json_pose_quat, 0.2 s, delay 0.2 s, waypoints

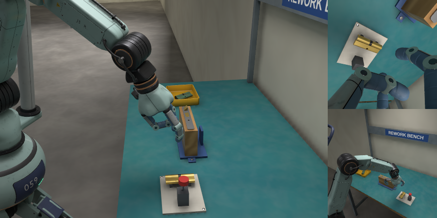R 516 40 148, 31 16 -94, 84 41 35, 45, tips 0 29 102, 28 16 147, -27 16 147. Base. Camera 747 -661 577, -30 85 -43, 95 32 -3
{"arm": {"position": [0.516, 0.040, 0.148], "rotation": [0.091, 0.522, 0.834, 0.151], "gripper": 0.045, "thumb": [0.000, 0.029, 0.102], "index": [0.028, 0.016, 0.147], "middle": [-0.027, 0.016, 0.147]}, "base": [0.000, 0.000, 0.000]}

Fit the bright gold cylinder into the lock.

{"arm": {"position": [0.529, 0.003, 0.098], "rotation": [0.098, 0.536, 0.826, 0.146], "gripper": 0.046, "thumb": [0.000, 0.028, 0.102], "middle": [-0.028, 0.017, 0.147]}}
